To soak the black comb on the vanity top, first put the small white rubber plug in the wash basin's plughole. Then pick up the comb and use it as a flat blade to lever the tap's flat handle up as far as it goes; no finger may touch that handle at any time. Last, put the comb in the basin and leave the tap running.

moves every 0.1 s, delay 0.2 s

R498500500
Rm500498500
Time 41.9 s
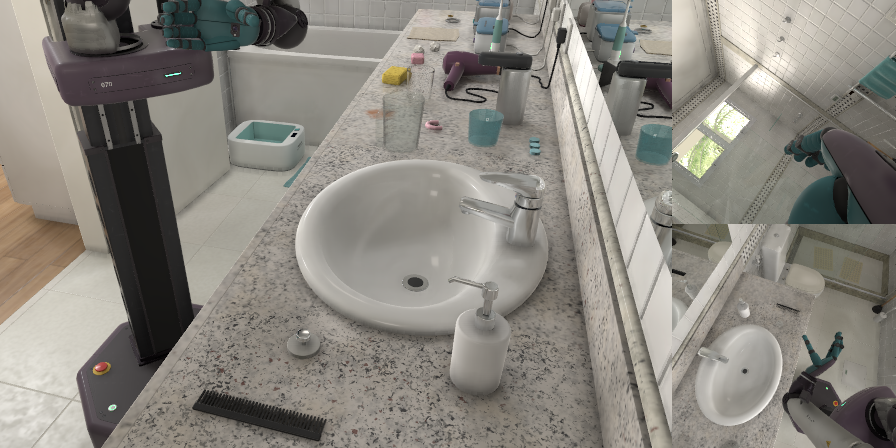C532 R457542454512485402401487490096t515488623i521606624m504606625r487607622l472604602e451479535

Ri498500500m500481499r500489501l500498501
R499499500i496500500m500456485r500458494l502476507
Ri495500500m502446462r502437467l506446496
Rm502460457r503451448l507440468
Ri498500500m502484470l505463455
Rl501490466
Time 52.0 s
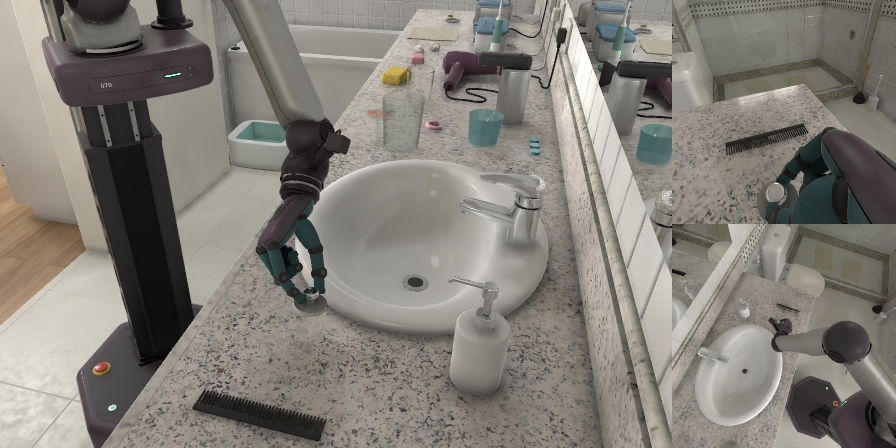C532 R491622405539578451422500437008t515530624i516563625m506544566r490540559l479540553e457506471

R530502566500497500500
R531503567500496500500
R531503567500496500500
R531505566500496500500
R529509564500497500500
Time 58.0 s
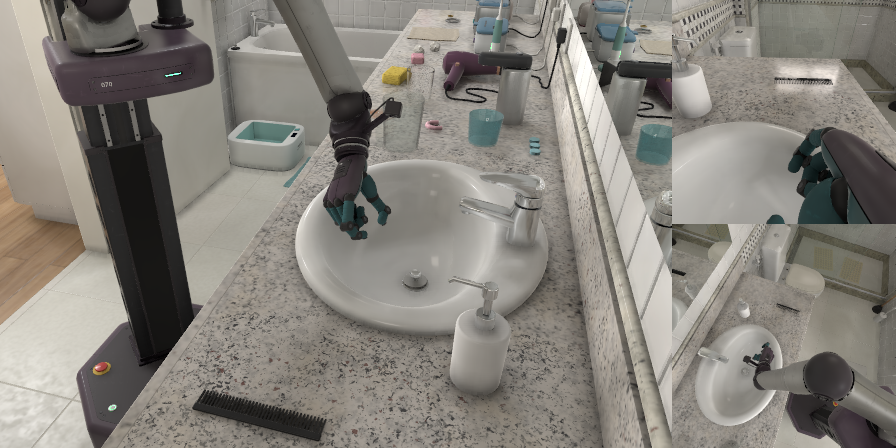C532 R515627444546583468444499417029t516516609i516576607m506544574r490541566l479539560e468508489

R463491435502492503500t500504502i501494499m501500497r500500497l501500497
R462494436502492503500t500505500m500500497r500500497
R461497436501493503500t501500496i499504501m500500502r500500502l500500502
R460500437501493503500i499506501r500500502l500500502
R459504438501493503500r500500502
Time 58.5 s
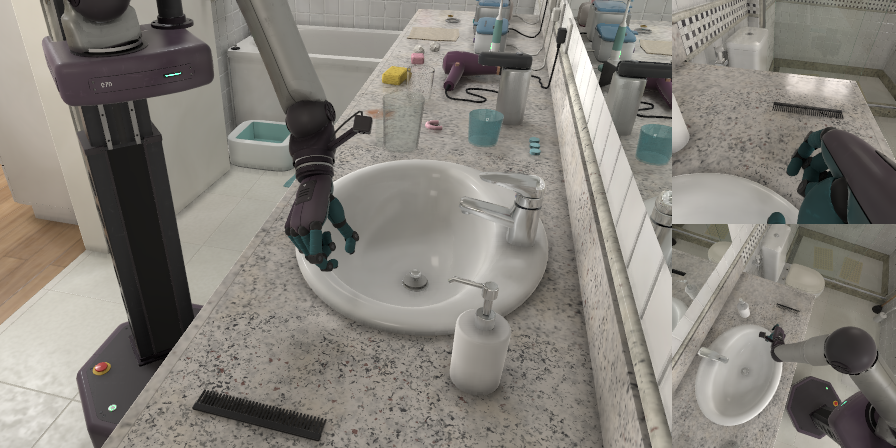C532 R501624418545586475453499411023t515520610i517571606m506544571r490540563l479539557e458502476

R458507439502493503500r500500501l500500501
R457510440502494502500t500499500
R458511440501494502500
R457512440501494502500
R457513440501494502500
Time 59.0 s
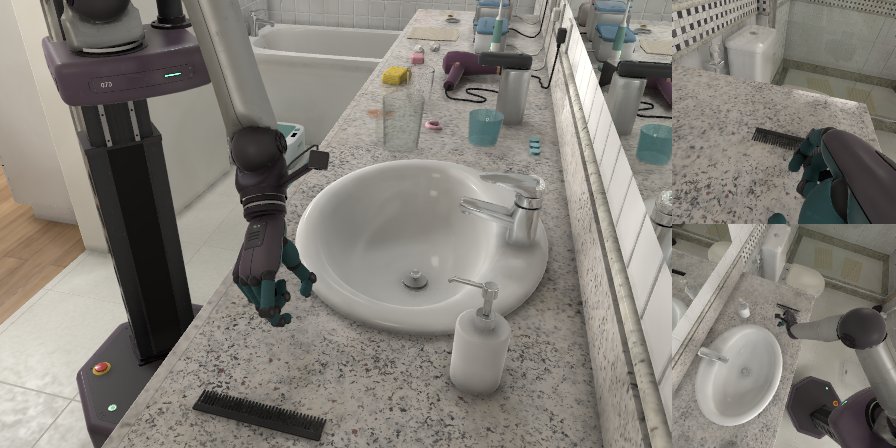C532 R485626393543588482462499407028t516517606i516577607m506544574r490540566l479539560e448503462

R460512445501494502500
R466510454501495502500
R476506469
R486502483
hold
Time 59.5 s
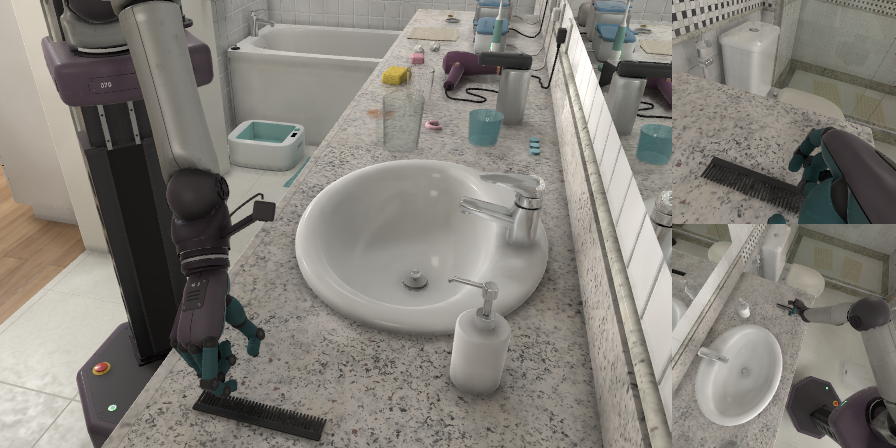C532 R470632371542590487470500405029t516517607i516577607m506544574r490540566l479539560e434511448

hold
hold
hold
R500508500
R500517500500499500500
R500525500
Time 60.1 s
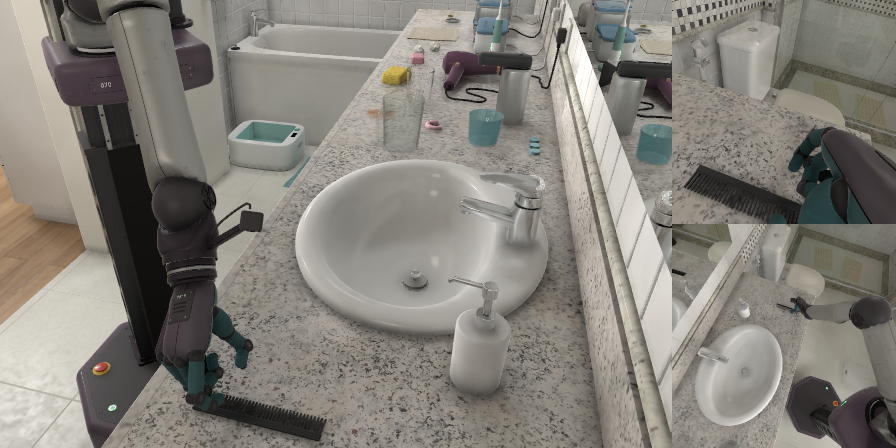C532 R468632368542590487470500404029t516517607i516577607m506544574r490540566l479539560e432513446

R499527500500499499500
R499525500
R499520500
R499515500
R499510500
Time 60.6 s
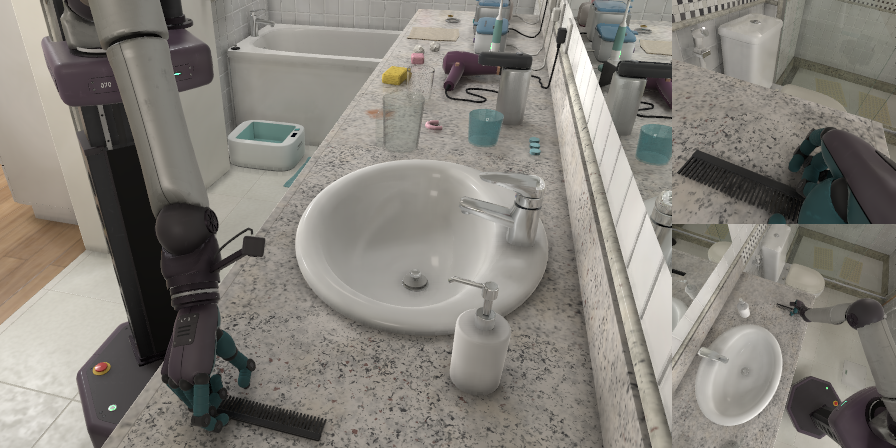C532 R468642368542590488471500404029t516517607i516577607m506544574r490540566l479539560e430520442

hold
R499505501t499500500
Rt499505500i500495501
hold
hold
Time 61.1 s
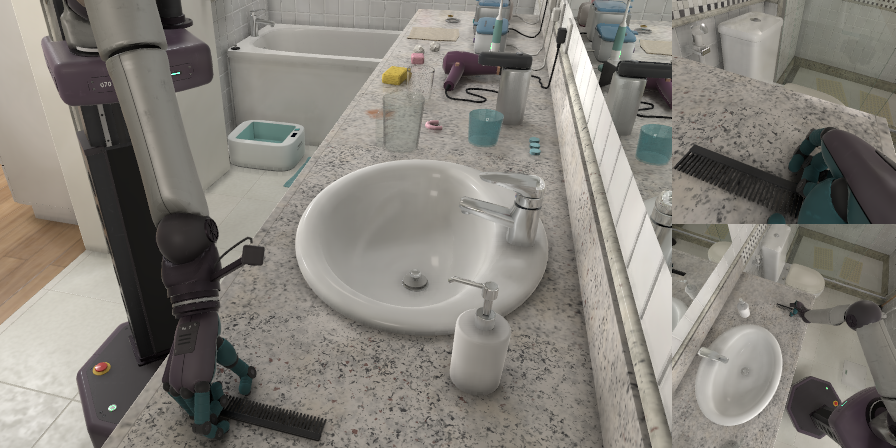C532 R468644368543590487471500404028t517517606i516577607m506544574r490540566l479539560e430524441

Rt499504500i500495501
hold
Rt499502500i500495500
Rt499498500i501495500
hold
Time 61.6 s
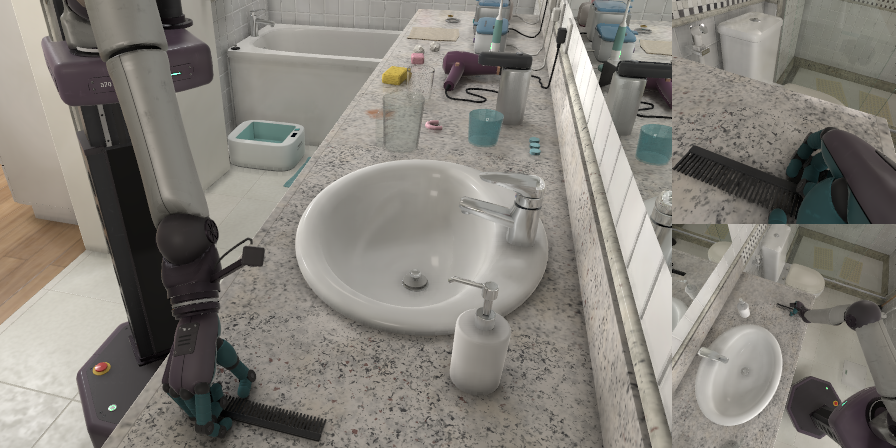C532 R468644367543590487471500404021t518521606i517569607m506544574r490540566l479539560e430524441

Ri500496501
Ri500496501
Ri500496501
Ri500495500
Ri500495500
Rt498501500i500499499
Rt499503500i501498499m500500498r500500498l500500498
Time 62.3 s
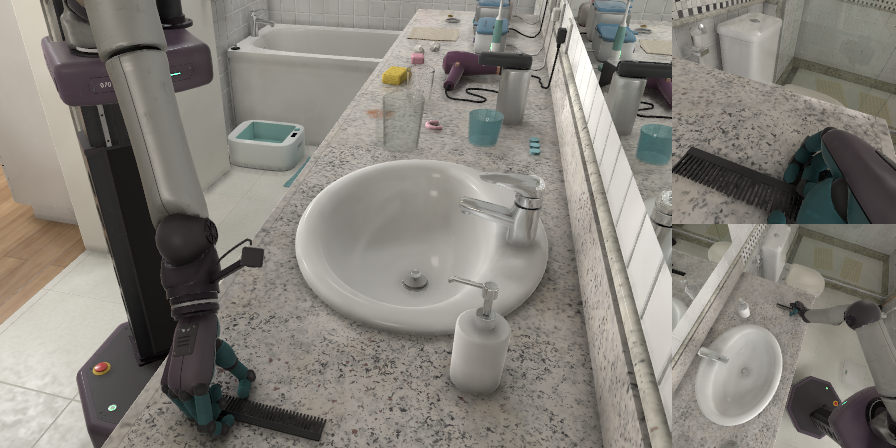C532 R468644367542590487471499404019t518519606i518562608m506544574r490540566l479539560e430524441

Rt499504500m500500497r500500497l501500497
R500502504i500496499m500500497r500500497
R500498503m500500497r500500497l501501497
R500495503m500500497r500500497
R500491502
R498488503499500497500t499501499m500500497r500500497l500500498
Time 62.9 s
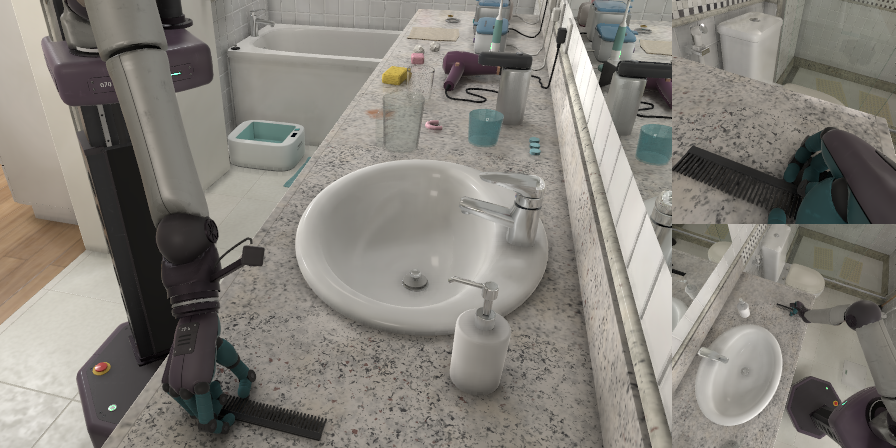C532 R468644367543590487471500404018t518521607i518564608m506544571r490540563l479539556e430524441

R496484504497500491500t499500499i501497499m500500497r500501498l500501498
R496486504496500488500m500500499l500501499
R497488502r500501501l500500501
R499493501498500494500m500500501
Rt500502499i500496498
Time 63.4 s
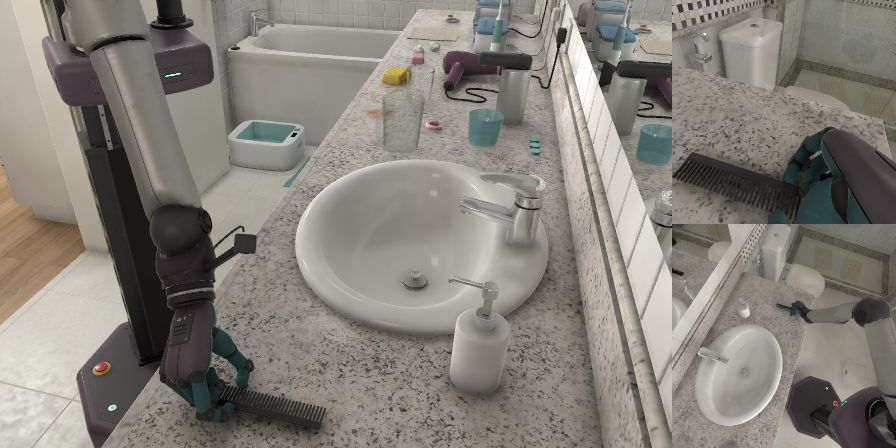C532 R468640369548587486471500404018t517520607i518563608m507544567r490541559l479541553e422521439

hold
R500499501
hold
hold
hold
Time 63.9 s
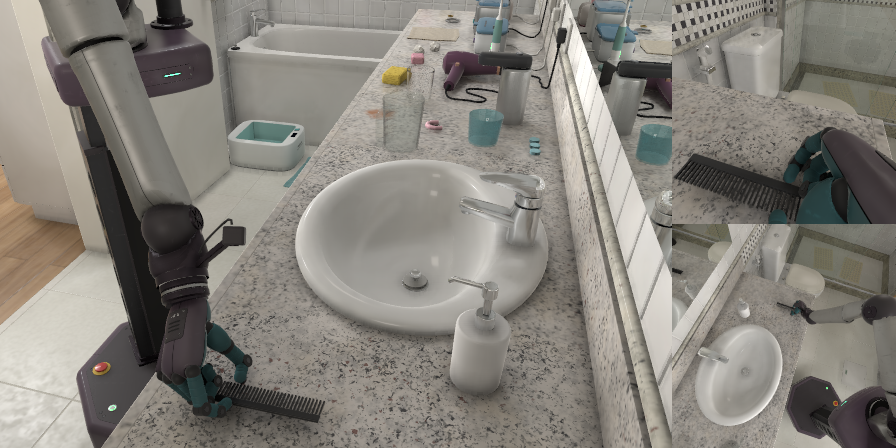C532 R468638369552584484471500404018t517520607i518563608m506544567r490541560l479540555e416521437

R500499501
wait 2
R503497504500495500500
R506496507500490500500
R510493511500484500500
R512492513500480500500
R515491515500477500500
R516491515500476499500
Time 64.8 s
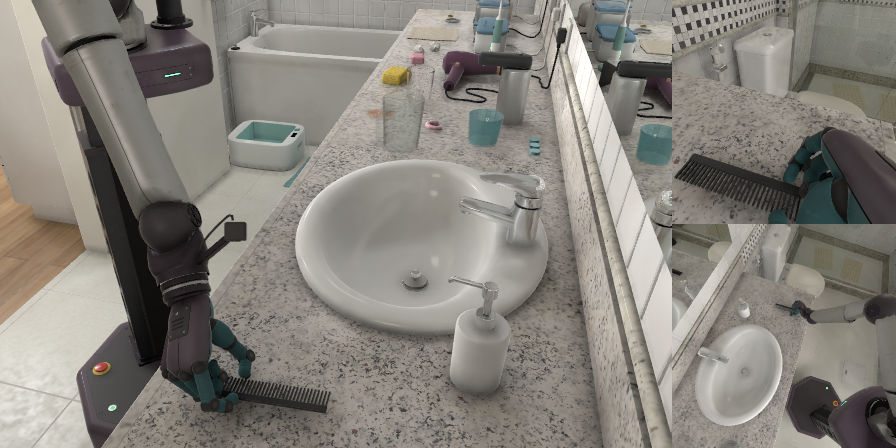C532 R470638371553584489479500402018t517520607i518563608m506544567r490541560l479540555e413521436

R516491516500475499500
R517491516500475499500
R517492516500475500500t501503499r499500499l500500499
R517493516500475500500i501495498m500500499
R518496517500475499500m500501498r500501498l500501498
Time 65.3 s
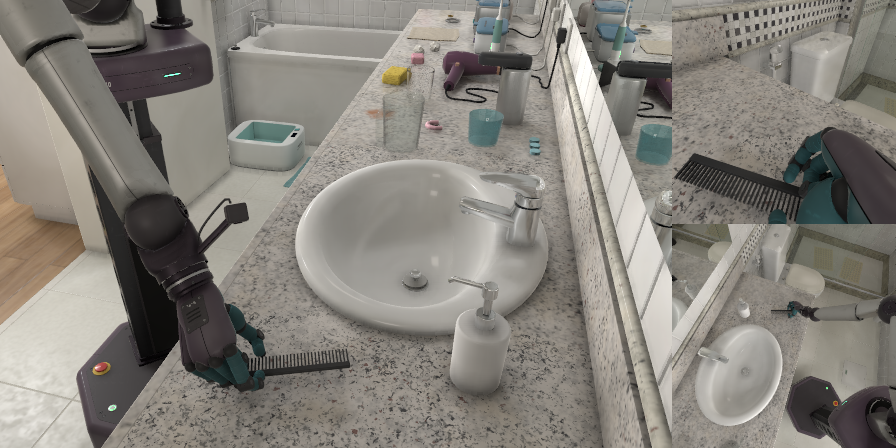C532 R477634377554584507512500401018t517520607i518563608m506544567r490541560l479540555e398524433

R518497517499476499500t499503498r500501498
R519499518500476499500m500500498
R519499518500476499500m500500499
R520501519500476499500t499501498i501495498
R520503519500476499500i501496499m500500501r500500501l501500501
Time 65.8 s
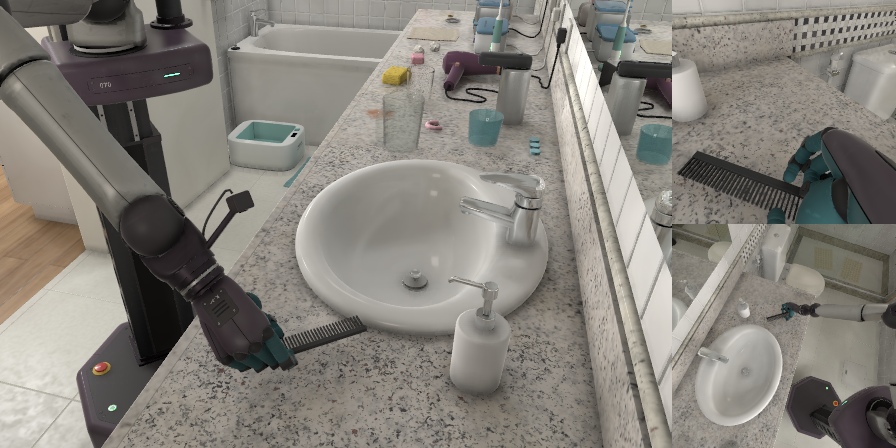C532 R484633385548584524545500411018t518521607i518564609m506545565r490542558l478541553e385536432

R520505519500476500500t499501499m500500502l501499501
R519507519500478500500i500495498r500499502l501499502
R516509516500483500500m500500502
R512511513500488499500
R508514510
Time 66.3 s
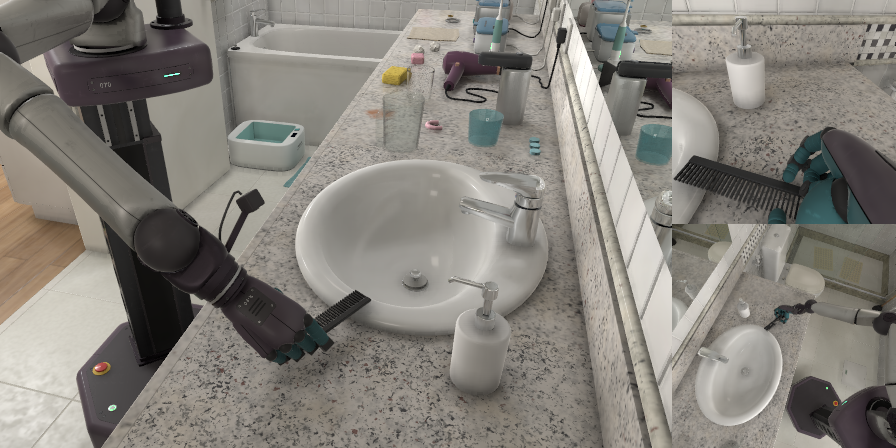C532 R492635392538584539571500430018t518521607i518563609m506544566r490542559l479540554e385551432

R505515507
R503514505
R502511504
R501506502
Ri501497498
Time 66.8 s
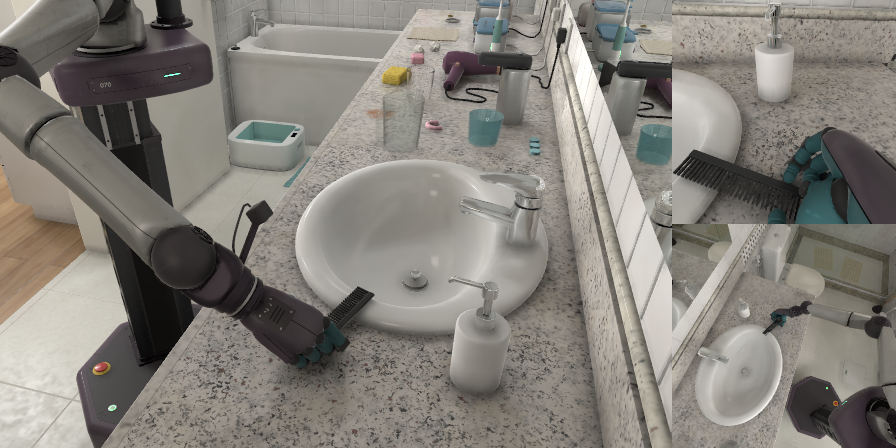C532 R495640396534584543579500438018t518521607i518563609m506544568r490541560l479540554e388559433

Rt500501500i500499500
Rt500499500i500501501
Rt498497500i499504501
Rt498495500i499506500
Rt496490506i498514499m500499503r500500502l500500502
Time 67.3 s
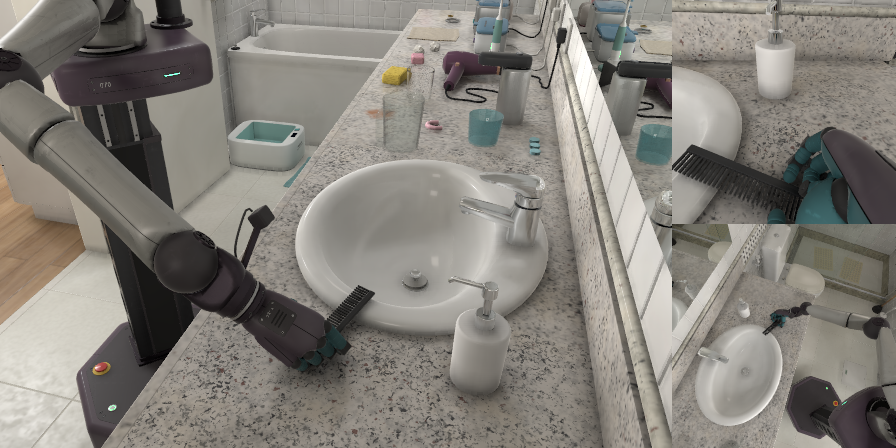C532 R495642397534584543578500438019t518520607i518564609m506544568r490541560l479540554e389560433

Rt499495503i499511499m500499505l500499503
R499499501t500501498i499506499r500500502
Rt501505496m500500503r500500502l500499502
Rm500500502r500500502l500500502
Rr500500502
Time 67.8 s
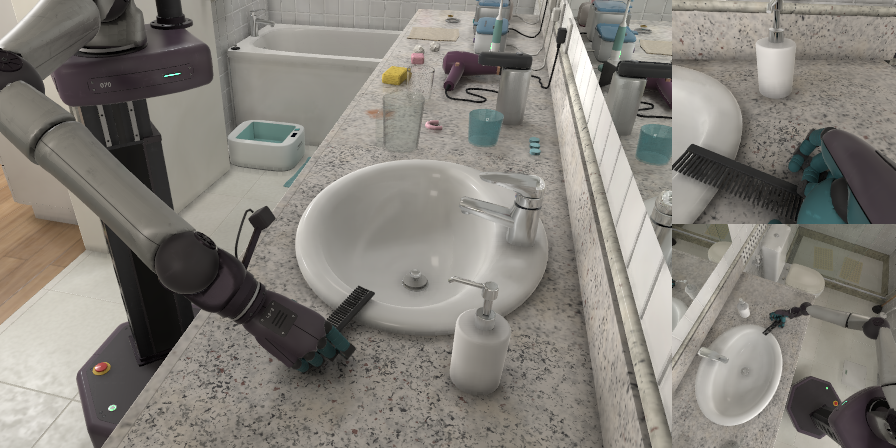C532 R496642397534584543578500438031t516514608i516577608m506543572r490541562l479539557e389560433

Rr500500502
hold
Rr500499501
Rr500499501
R499501502498500502500
R498505503496500504500
R498506504495500504500t501506499i501495500
hold
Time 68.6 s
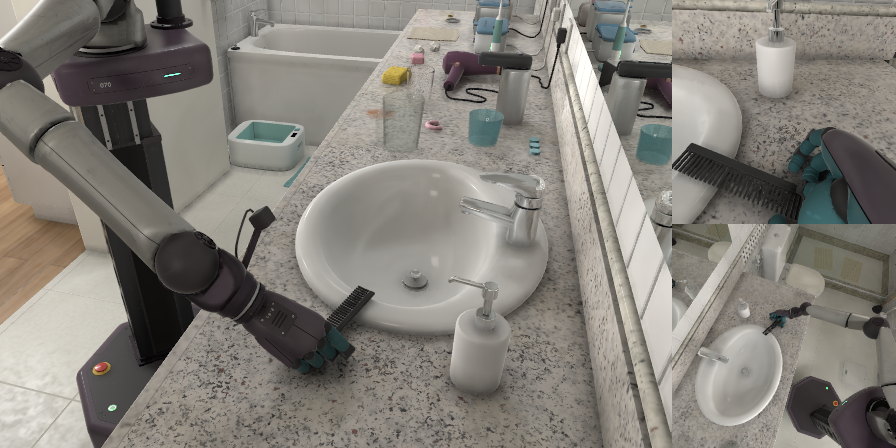C532 R495642397533584542578500438029t516517607i516577608m506543574r490540566l478539559e389560433

Ri501495500
Rt500501500i500495500
Rt500497500i500495500
Ri501495500
Ri501495500
